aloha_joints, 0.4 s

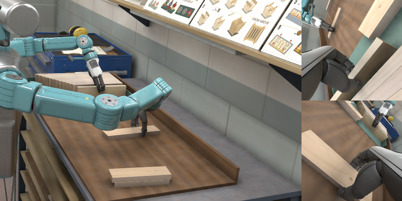R joints 93 28 -73 64 109 -78 -61, 603 -128 29, 0 0 -100, -5 100 0, 57, tips 15 10 124, 21 83 126, 4 82 125. L joints 94 61 -73 89 105 -69 -70, 582 305 66, 33 11 -94, -3 99 10, 16, tips 16 -30 125, 21 -61 125, 5 -62 125. Torso joints 202. Base. Camera -123 -1660 696, 42 85 -31, 90 -42 10
[1.641, 1.059, -1.269, 1.558, 1.841, -1.210, -1.222, 0.17, 0.016, -0.030, 0.125, 0.021, -0.061, 0.125, 0.005, -0.062, 0.125, 1.620, 0.495, -1.278, 1.109, 1.898, -1.361, -1.071, 0.60, 0.015, 0.010, 0.124, 0.021, 0.083, 0.126, 0.004, 0.082, 0.125, 0.202, 0.000, 0.000, 0.000]

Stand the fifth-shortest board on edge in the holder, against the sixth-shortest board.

[1.782, 0.967, -1.402, 1.675, 1.532, -1.323, -0.898, 0.47, 0.015, -0.014, 0.125, 0.021, -0.079, 0.125, 0.005, -0.079, 0.125, 1.618, 0.496, -1.278, 1.109, 1.898, -1.360, -1.073, 0.43, 0.016, 0.018, 0.124, 0.021, 0.077, 0.125, 0.004, 0.078, 0.125, 0.203, 0.000, 0.000, 0.000]
